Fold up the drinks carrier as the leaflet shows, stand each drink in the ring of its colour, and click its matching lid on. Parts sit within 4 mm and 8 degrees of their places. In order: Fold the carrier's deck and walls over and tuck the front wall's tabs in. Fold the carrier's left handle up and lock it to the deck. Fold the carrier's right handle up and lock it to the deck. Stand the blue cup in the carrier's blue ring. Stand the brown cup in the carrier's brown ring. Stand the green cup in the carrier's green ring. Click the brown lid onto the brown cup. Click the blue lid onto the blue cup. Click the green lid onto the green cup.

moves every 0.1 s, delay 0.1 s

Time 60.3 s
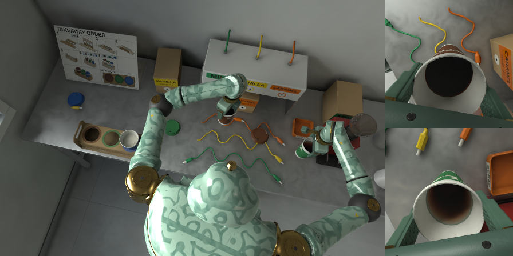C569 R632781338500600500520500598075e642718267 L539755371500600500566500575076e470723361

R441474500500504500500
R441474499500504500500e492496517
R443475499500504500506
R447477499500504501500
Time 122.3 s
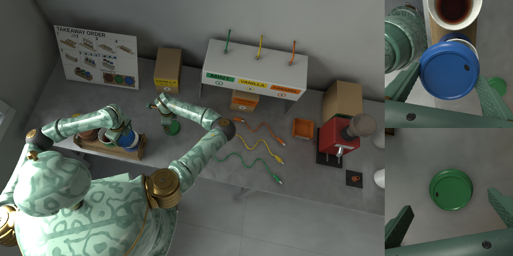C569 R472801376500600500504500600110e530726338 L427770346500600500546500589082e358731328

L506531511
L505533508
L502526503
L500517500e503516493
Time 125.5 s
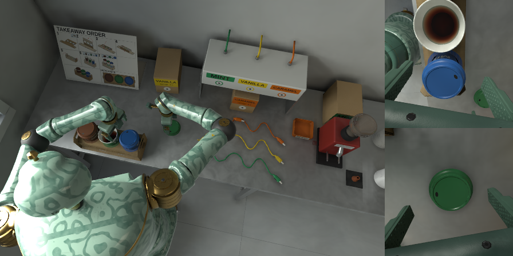C569 R473801376500600500504500600110e530726338 L416769356500600500547500588102e353732327

L442473529e464483496
L443473529e469483495
L442474529
L441475529e474477495
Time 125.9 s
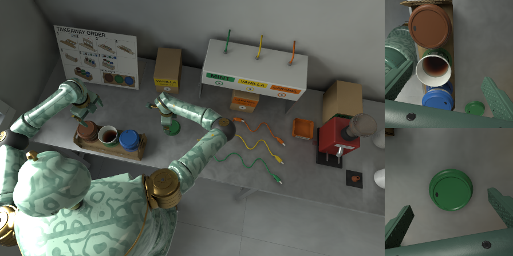C569 R472801376500600500504500600110e530726338 L387757370500600500547500588102e334724325

L446476527500499500500e479477495
L454478523e487482497
L468485516
L485493507
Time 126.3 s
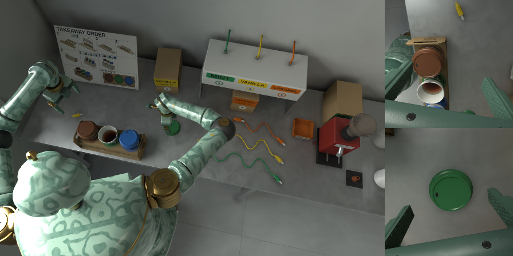C569 R472801376500600500504500600110e530726338 L368748380501600499546500589102e328716323

hold
hold
hold
hold
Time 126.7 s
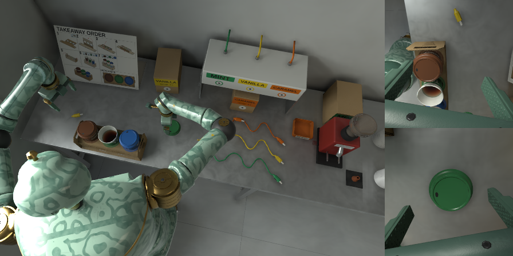C569 R472801376500600500504500600110e530726338 L367748380500600500546500589102e328716323

hold
L501500499
hold
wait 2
R504515500500496500500
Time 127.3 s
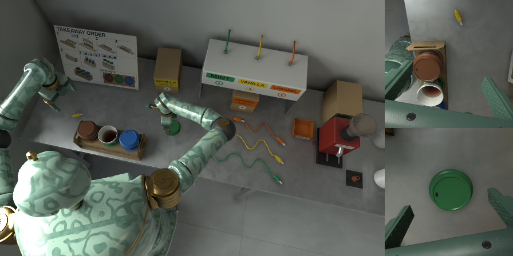C569 R472801376500600500504500600110e530726338 L367748380500600500546500589102e328716323

R508529501501492500500
R507534501501493500500
R504530501500495500497
R502520500
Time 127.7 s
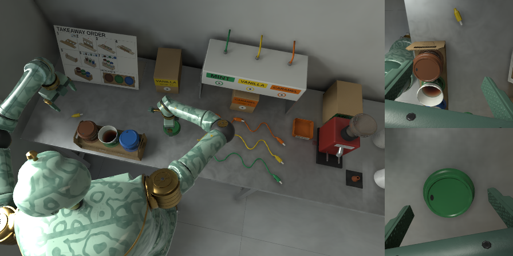C569 R475812377500600500495500600108e529731337 L367748380500600500546500589102e328716323

R501510499500499500497
R500503499
hold
hold
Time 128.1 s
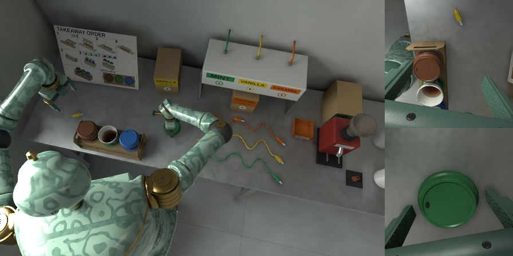C569 R475816377500600500493500600104e528733337 L367748380500600500546500589102e328716323

R500500500500500500497
hold
R500499499500500500497
hold
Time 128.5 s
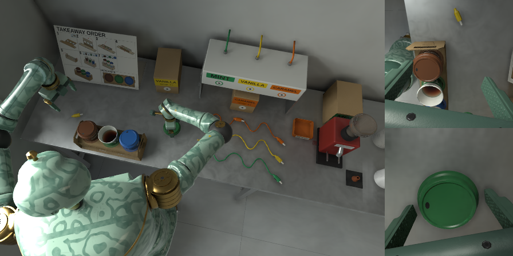C569 R475817377500600500493500600098e528733337 L367748380500600500546500589102e328716323

R500499500501500500497
hold
R500500499500500500497
hold
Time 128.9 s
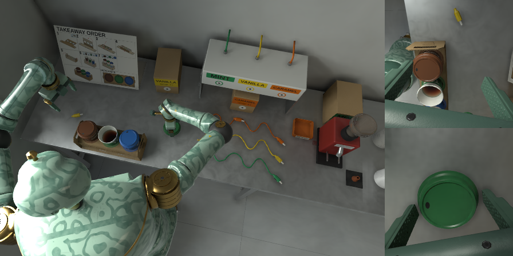C569 R475816377500600500493500600092e528733337 L367748380500600500546500589102e328716323

R500500500500500500497
hold
R500499499500500500497
R500499499
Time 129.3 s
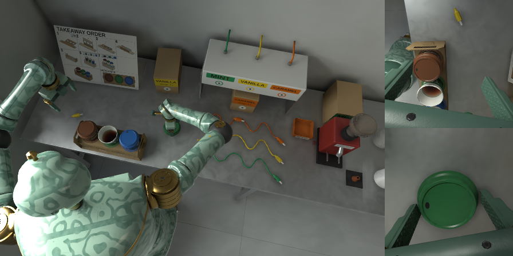C569 R475816377500600500493500600089e528733337 L367748380500600500546500589102e328716323

R500499500500500500497
hold
R500500500500500500497
hold
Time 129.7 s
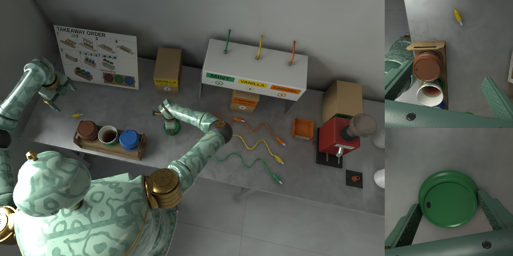C569 R475816377500600500493500600082e528733337 L367748380500600500546500589102e328716323

R500500499500500500497
hold
R500500499500500500497
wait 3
R498482500
R492464500
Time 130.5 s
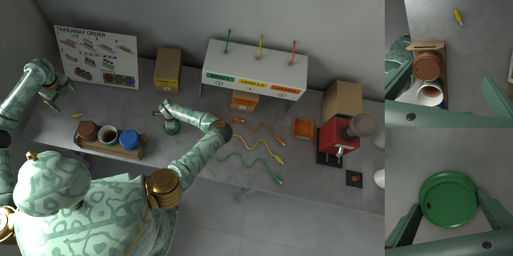C569 R475816376500600500493500600082e529731337 L367748380500600500546500589102e328716323

R479454501
R466452502
R459451503
R458451502
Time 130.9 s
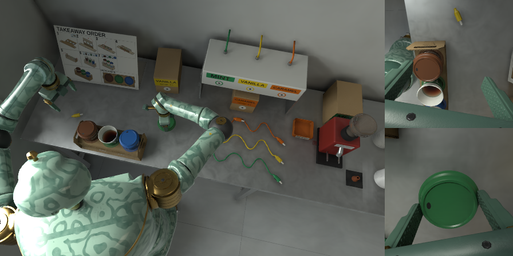C569 R467799377500600500493500600082e527726341 L367748380500600500546500589102e328716323

R457452499499499500500
R455454496
R453458490500499500500
R450465482
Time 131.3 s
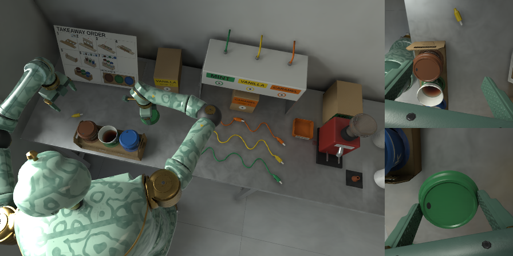C569 R446776376500600500493500600082e511717352 L367748380500600500546500589102e328716323

R448476475500499500500
R446487471
R444497470
R445504469
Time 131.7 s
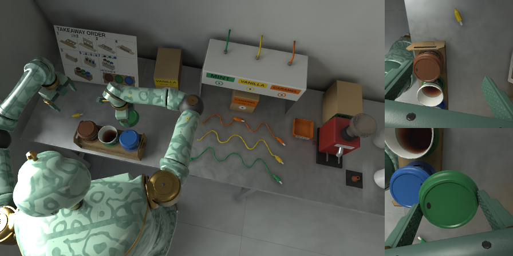C569 R423768365500600500492500600082e492714358 L367748380500600500546500589102e328716323

R452506472
R462505478500499501500
R479503487
R493501495
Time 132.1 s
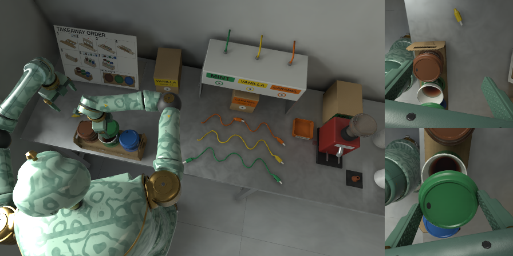C569 R404770355500600500491500600082e476716359 L367748380500600500546500589102e328716323

hold
hold
hold
hold
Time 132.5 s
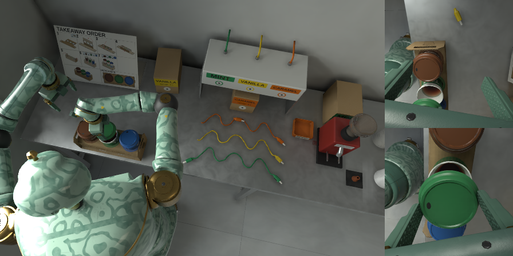C569 R404770354500600500491500600082e476717359 L367748380500600500546500589102e328716323

R501500500
hold
R501500500
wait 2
R497517501
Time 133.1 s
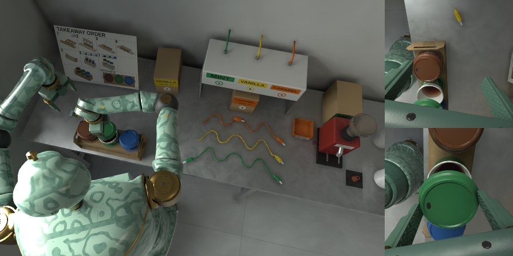C569 R404770354500600500491500600082e476717359 L367748380500600500546500589102e328716323

R494533502e493523497
R495534501e494524497
R498525500e497516497
R500516499e499510498
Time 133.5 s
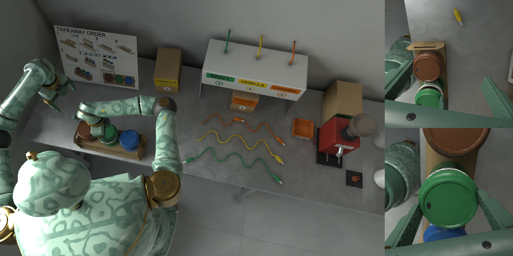C569 R402781355500600500491500600082e475724358 L367748380500600500546500589102e328716323

R500510499e499506499
R500508499e499506499
R500512499
hold
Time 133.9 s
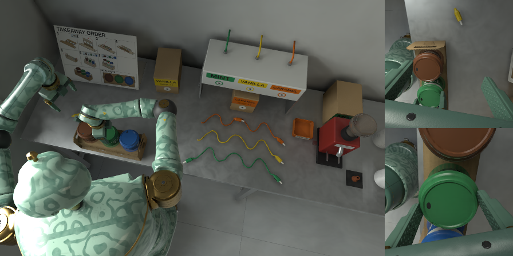C569 R402784355499600501491499600081e474726357 L367748380500600500546500589102e328716323

R501511499
R501511499499500499500
hold
hold
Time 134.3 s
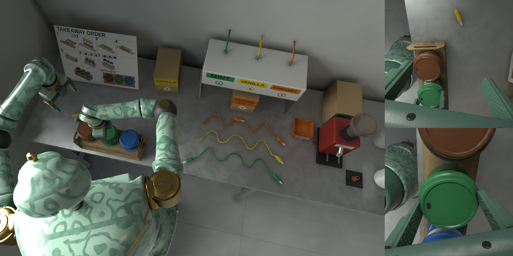C569 R402785355499600501491499600082e474726357 L367748380500600500546500589102e328716323

R501513499
R501514499
hold
hold
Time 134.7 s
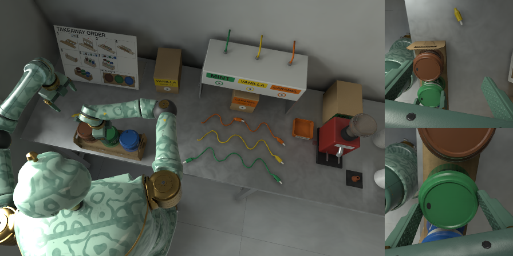C569 R402785355499600501491499600082e474726357 L367748379500600500546500589102e328716323

R501507499499500499509
R501501499
R500498499
R500497499
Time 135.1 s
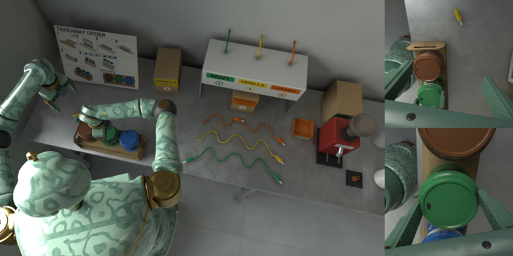C569 R402785355500600501491499600083e474726358 L367748380500600500546500589102e328716323

R501496499
hold
R500499499500500500497
hold
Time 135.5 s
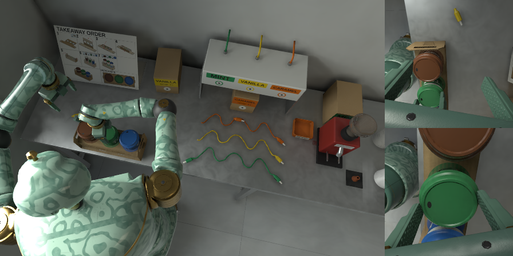C569 R402784355500600500491500600081e474725358 L367748380500600500546500589102e328716323

hold
hold
hold
hold
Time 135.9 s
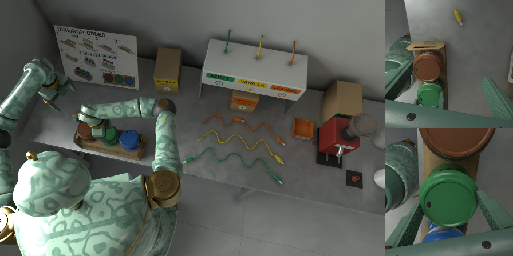C569 R402784355500600500491500600079e474725358 L367748380500600500546500589102e328716323

R500500500500500500522
hold
hold
hold
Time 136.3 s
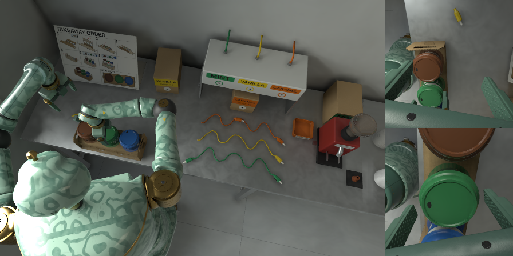C569 R402784355500600500491500600101e474725358 L367748380500600500546500589102e328716323

R501497499
R503482498
R507465497
R517453493
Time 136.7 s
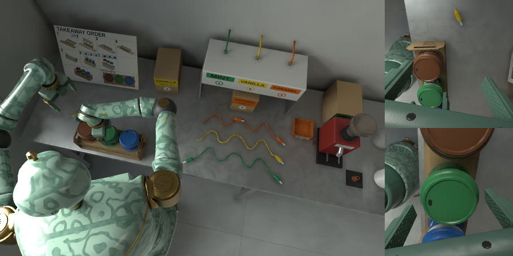C569 R403779355500600500491500600101e476721358 L367748380500600500546500589102e328716323

R527449490
R528454489
R524463491e521481499
R514479494 L500500500
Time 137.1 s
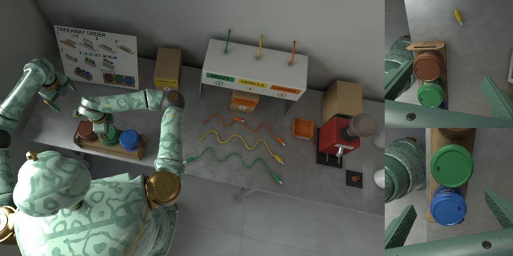C569 R413759351500600501491499600101e486710359 L367748380500600500546500589102e328716323

hold
R500499500
hold
hold
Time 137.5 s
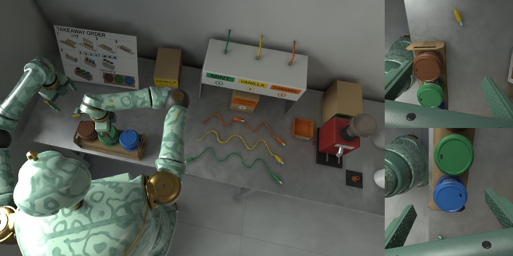C569 R415755351500600500491500600101e487709359 L367748380500600500546500589102e328716323

hold
hold
hold
hold
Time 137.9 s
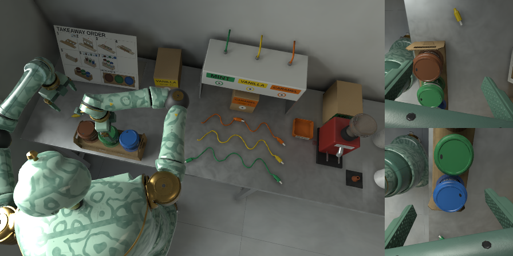C569 R415755351500600500491500600101e487709359 L367748380500600500546500589102e328716323

hold
hold
hold
hold
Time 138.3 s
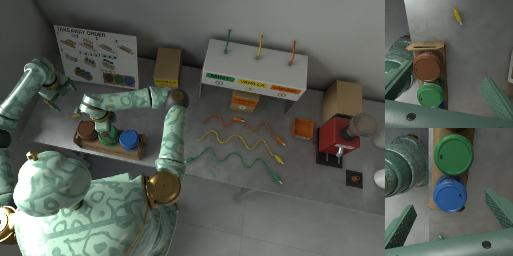C569 R415755351500600500491500600101e486709359 L367748380500600500546500589102e328716323

done
